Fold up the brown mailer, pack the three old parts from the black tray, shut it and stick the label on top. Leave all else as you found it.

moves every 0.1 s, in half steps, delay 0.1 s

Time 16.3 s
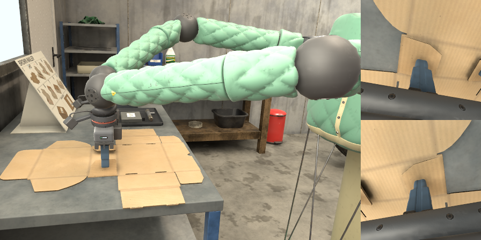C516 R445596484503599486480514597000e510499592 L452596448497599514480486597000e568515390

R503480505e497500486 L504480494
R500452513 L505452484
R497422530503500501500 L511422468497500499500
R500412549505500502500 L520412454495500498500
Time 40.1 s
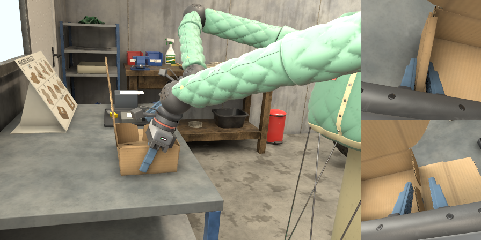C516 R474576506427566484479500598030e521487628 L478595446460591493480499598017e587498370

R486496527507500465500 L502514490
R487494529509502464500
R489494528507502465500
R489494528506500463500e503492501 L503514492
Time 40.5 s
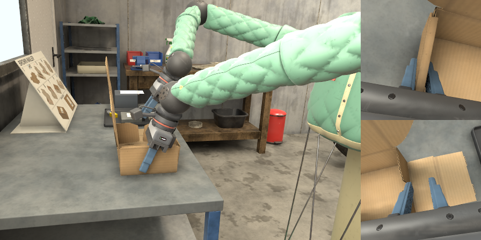C516 R471576512447584489480500598030e524481632 L478595445461592493481499598016e587498370

R489494528507500465500
R488496526507502465500 L503514492498500501492
R488498526509502464500
R488496526509500464500
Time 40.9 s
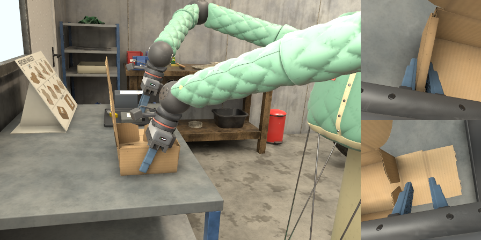C516 R468575519472596494481501598030e525480634 L478595445461592493481499598016e587498370

R487500533507500465493e488518486
R483510551507500470500e492524497
R483518569505500475500e495534513
R484530584503500487493e505534533
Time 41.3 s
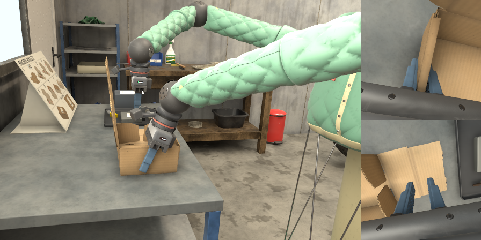C516 R464577528496600499481500598023e525483635 L478595445461592493480499598012e587498370

R484540586501502497500e510532538
R488554571502502499493
R493558544
R498550519500500500496
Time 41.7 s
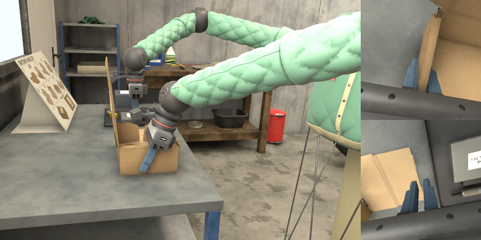C516 R461587545501600500481500598011e527489644 L478595445461592492480500598011e587498370

R501534502 L503514496499502503492
R504514498501500502497
R502500499
R502496499
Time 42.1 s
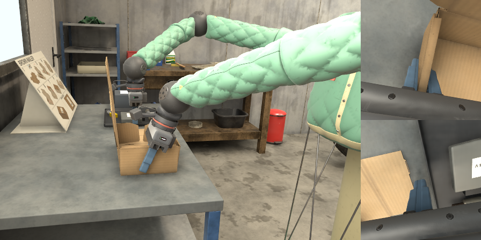C516 R460594546500600500481500598000e527494645 L478595445461592492480500598011e587498370

hold
hold
hold
hold
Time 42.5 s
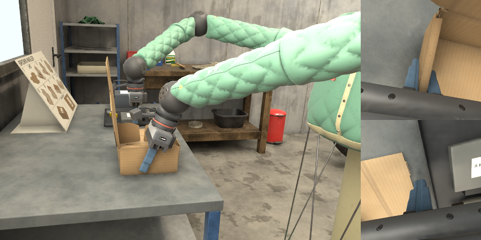C516 R460594546500600500481500598000e527494645 L478596445461592493481500598009e587498370

hold
hold
R503496496
hold
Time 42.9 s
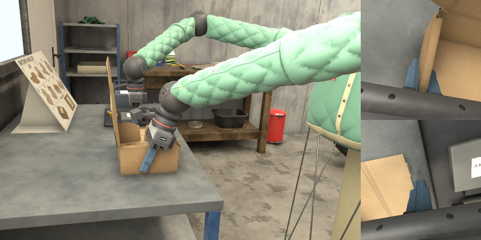C516 R460594546500600500481500598000e527494645 L478596445461592493481500598009e587498370

R503496496 L499512498
hold
hold
hold
L499514498
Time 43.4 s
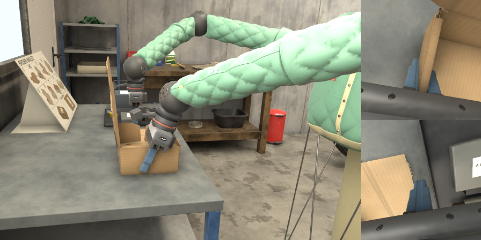C516 R460594546500600500481500598000e527494645 L478596445462592493481500598009e587498370

L499526498
L499538498
L498540496
hold
hold
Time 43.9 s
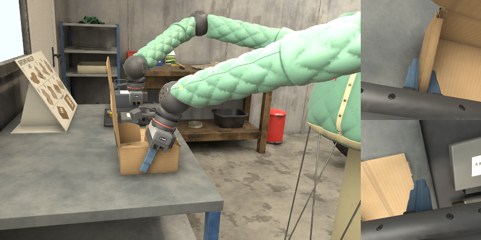C516 R461593546500600500481500598000e527494645 L478596445462592492481500598009e587499370

hold
L499524498
L499514498e490512507
L499526498e488516508
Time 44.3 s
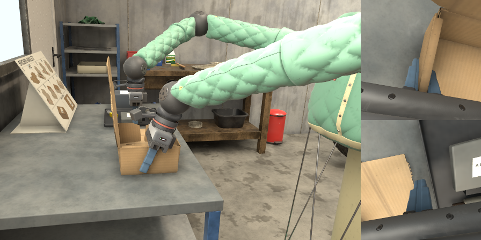C516 R460594546500600500481500598000e527494645 L478596445462592492481500598009e587499370

L499540498e487528506
L501544497e486532507
hold
hold
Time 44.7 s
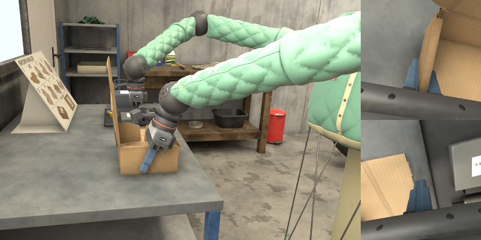C516 R461593546500600500481500598000e527493645 L478596445461592492481500598009e587498370

hold
hold
hold
hold
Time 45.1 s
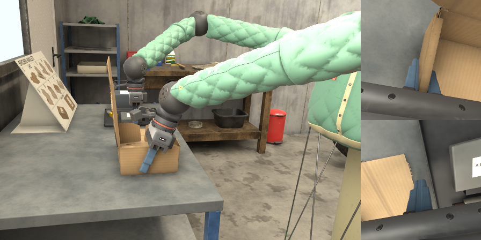C516 R461594546500600500481500598000e526494644 L478596445462592492481500598009e586498370

hold
R513512503500502500500 L501534497
R522526505 L500524500
R519522502502502499500e495534503 L500516500499500503500
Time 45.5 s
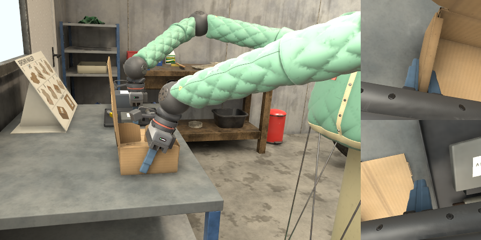C516 R461595546500600500482500598000e527494645 L478596445462592492481500598009e586498370

R510512497e492536497 L500508500
R505504493
R507498488 L500506500
R506494486
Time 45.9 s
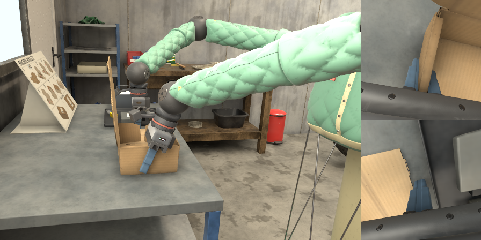C516 R463599546500600501483500599000e527499647 L478596445463593492481501598009e587498370

R504488489497500499500
R503476492487500497500
R505468491476500496500
R506464486469500495500 L500506500500500504500
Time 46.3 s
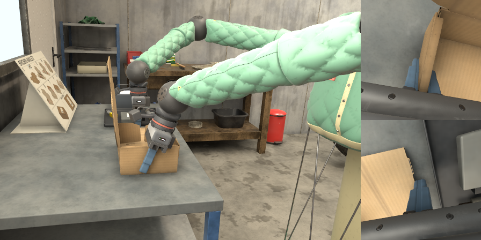C516 R464597545501600497483503598000e527499648 L478596445463593492481501598009e587498370

R506464481464500495500e514524529
R505474469463500494500
R501484457462500494500
R503484447462502499500 L499506503
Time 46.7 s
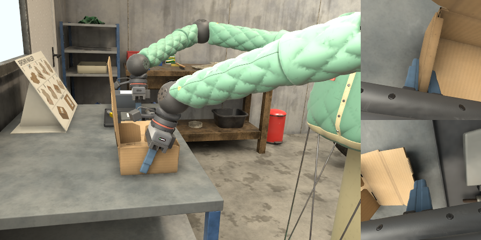C516 R464590542505596473484527595000e532503657 L479596444463593492481501598009e587498370

R507480443462506505500
R510464448468510511500e504518509
R511452450476512519520e506496508
R508454454488514521500
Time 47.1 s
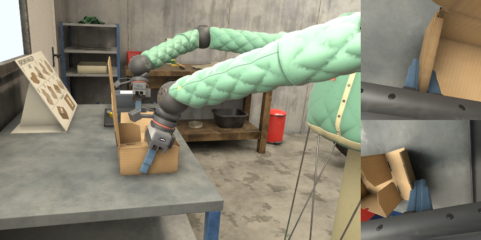C516 R465585531500586449486551585000e535509661 L479596445464593493482501598009e587498370

R508464454496514524540
R506470454499514525525
R508478454500514522520
R510486448501512520500
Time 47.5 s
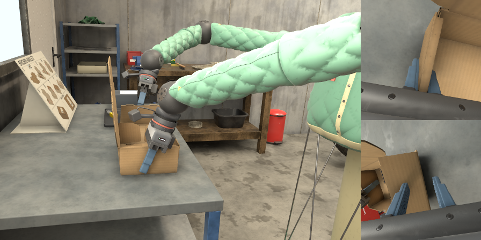C516 R466577521480582446485552584044e535503660 L478596445464593493481501598009e587498370

R513492440503508514500e466482445
R514498429504504509500e457480427
R514506424509500505500
R513514431512500501500
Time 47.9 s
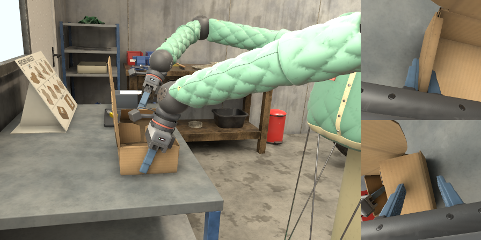C516 R468575508468579449485549586059e529497651 L478596445464593493481501598009e587498370

R512518443514500502500
R508522467518500505500
R505524488522500505500e476484438
R503528496524500504500
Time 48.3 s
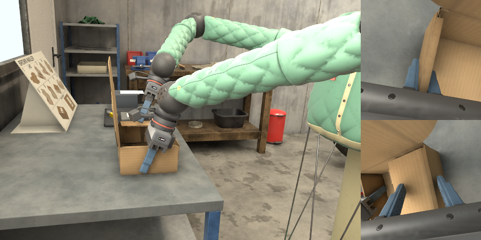C516 R470579496466584457484540590059e522495637 L478596445464593493481501598009e586498370

R503530496527500505497
R502534499527500505500
R501530502527500505485
R502532504524500504500
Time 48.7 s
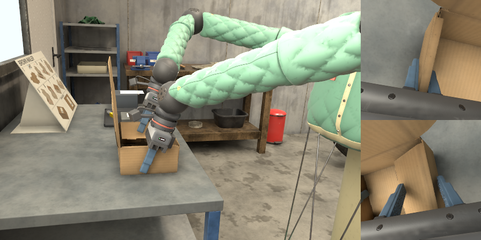C516 R470585496463589474483521596057e519491626 L479596445464593493481501598009e586498370

R504536503521498503490e483500444
R500536509517500503484
R501530511512500501490
R501522515506500499490
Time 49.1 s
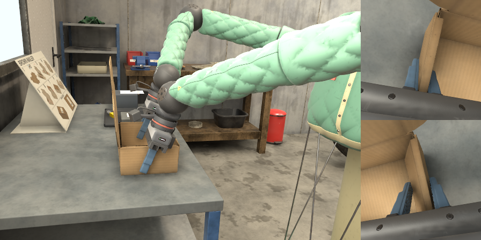C516 R470591499460591491483503599031e516488616 L479596445464593492481501598009e586498370

R499510521502500499471
R499510521
R501510515
hold
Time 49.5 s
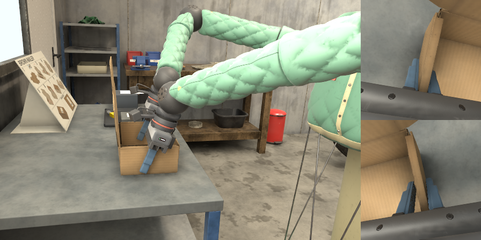C516 R470593500460591491482502598018e517489618 L479596445463593493481500598009e587498370

hold
hold
R502522504502502499497
R502532504
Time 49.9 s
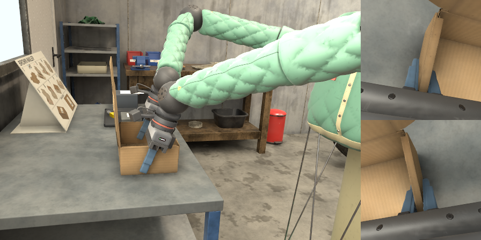C516 R469593502460591493482500598009e517489618 L479596445463593493481500598009e586498370

R502544504e489526483
R502552504499502498505e489528483
R500546504
R497538504499502503500
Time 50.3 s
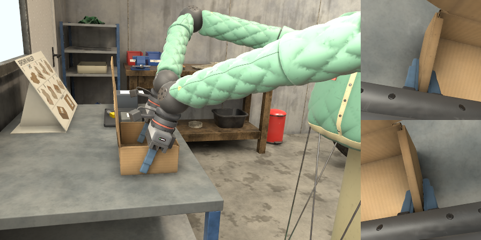C516 R470596502461592493482500598010e516490617 L479596445463593493481500598009e586498371

R497538504
hold
hold
R497514504498502505521 L502500504499502507521
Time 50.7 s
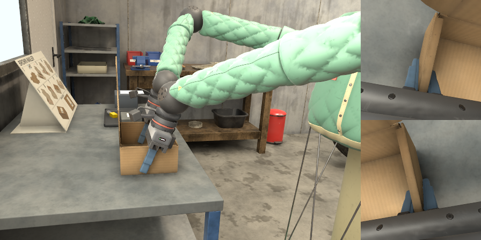C516 R470596502462592493482500598009e516491616 L479596445463593493481500598009e586498371

R499490503 L506488508499504507500
R509462505e505484506 L518462509
R526432507500500504540e512468510 L530434507499502507521e520470486
R542402513502496504540e518456522 L545404505500504504500e531456482
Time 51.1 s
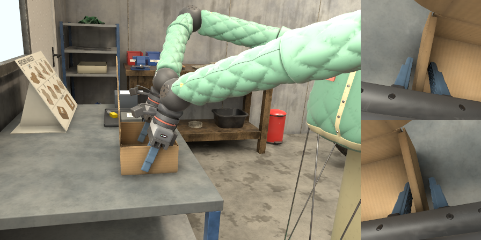C516 R470592502461592493483500598040e517489618 L480592446462592493483500599040e588497369

R544398521503490501540e522458531 L550394498501510502500e539456476
R525424541507470496539e524474548 L546412475499530498500e553474463
R501462560512450492500e524498562 L536440451497550495500e562496454
R483482573514442488500e525512568 L527454438496560493500e565510450
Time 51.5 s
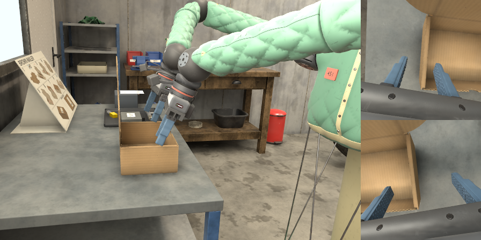C516 R478574509463593491466496594110e523479628 L490572443461592499500501600050e599486362

R478488582514442488500e525520568 L527454438497562495500e561514456
R474490591514440488500e526524565 L532452438497562495500e557516461
R469494600515440490500e525528559 L535450440496562493500e548520465
R465498604515442490500e521530552 L532452446497556495500e535518476
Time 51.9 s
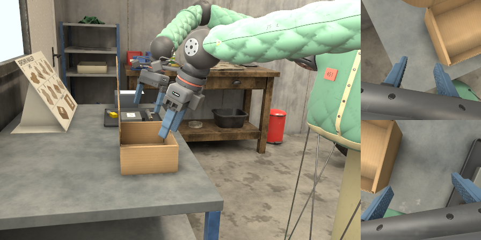C516 R472572528477597487428492569110e531481646 L496562428468594514545503589050e616487351

R459504607515442490500e517530543 L527460451497550495500e523516484
R455508612515440490500e515530535 L521470461498540496500e511514490
R454506610515440490500e511526526 L514480473498528496500
R457504608515442490500e507524519 L507488488499514498500
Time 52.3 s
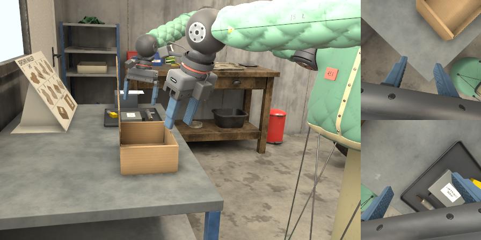C516 R463573552490599490405493529110e537487659 L501554419477595522573502569050e625489346

R457506608513442491500e504520512
R464518598514446493500e497520504
R472530579513456494500e490518494
R484538544507476496500
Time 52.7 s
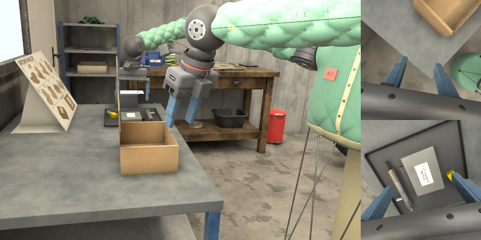C516 R454577575499600498401499487110e541491665 L502553418479595522575502566050e625489345

R497536513
R504522498
R504506498501500502500
hold
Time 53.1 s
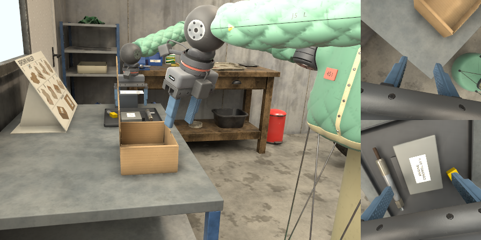C516 R452583578501600500402501481110e540494665 L502553418479595522575501566050e625489346

hold
hold
hold
L503500496
L504500496
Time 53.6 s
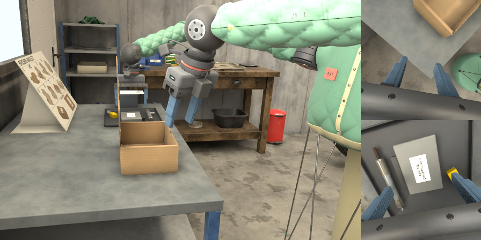C516 R452583579500600500402500481110e540494665 L502553418479595522575502566050e625489346

hold
hold
hold
R504518489
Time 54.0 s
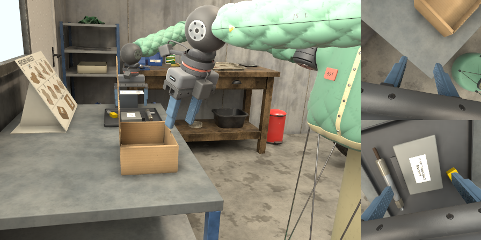C516 R452583578500600500402500481110e540494665 L502554418479595522575501566050e626489345

R505538479e474528475
R505544482e477540480
R503540492e480536483
R502534499
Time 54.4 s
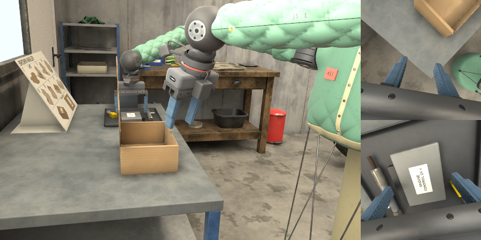C516 R452592575500600500402500481110e538499663 L502554417479595522575501566050e626489345

R503526501
R504514500
R504502498
hold
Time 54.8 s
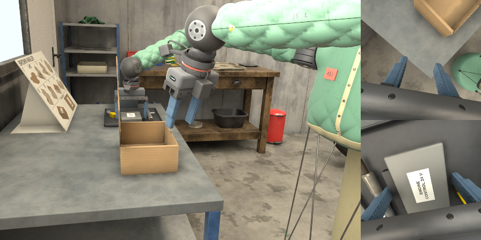C516 R453597576500600500402500481110e537502663 L502554418479595522575502566050e626489345

R502496499500500500460
R502496499500500500460
R502496499500500500460
R502496499500500500490
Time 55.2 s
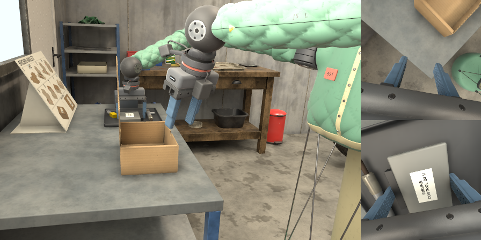C516 R452597576500600500402500481098e537502663 L502554417479595522575501566050e626490345

R503496501500500500490
R503496501500500500490
hold
R504496498
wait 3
R504462498
R506430490e498476492
R521420456e488468477
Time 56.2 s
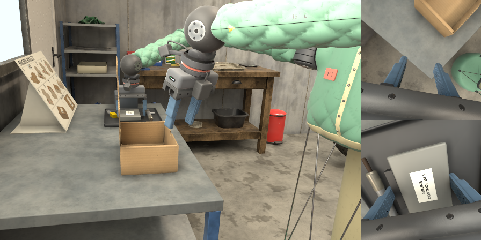C516 R452592575500600500402500481098e537502663 L502554418479595522575501566050e626490345

R536424420e475470459
R545442397e466474445
R550456388e462476436
R551464390e463478434
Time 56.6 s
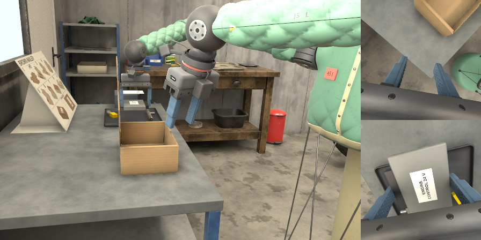C516 R460579557500600500402500481098e535494658 L502554417479595522575501566050e626489345

R549464387e461476426
R546466386e457482418
R543470383e456484410
R535482382e456488401
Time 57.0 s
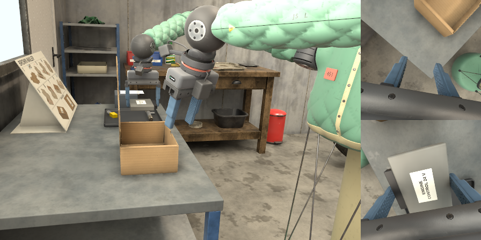C516 R470572532500600500402500481098e528488645 L502554417479595522575501566050e626489345

R528488377e456494392
R523494375e458494383
R518498379e462500383
R518500378e465508379
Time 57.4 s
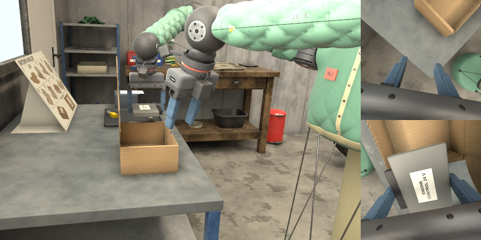C516 R476571505501600500402501481098e520485624 L502554417479595522575501566050e626489345

R516500383e470512381
R515500386e476514385
R514500397e482516391
R512500420e488516412
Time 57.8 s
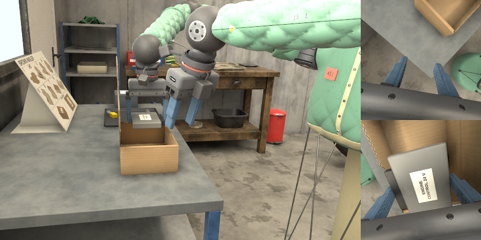C516 R479572478501600500402501481098e514484600 L502554417479595523575501566050e626489345

R508496449e492516439
R505494478e495514462
hold
hold
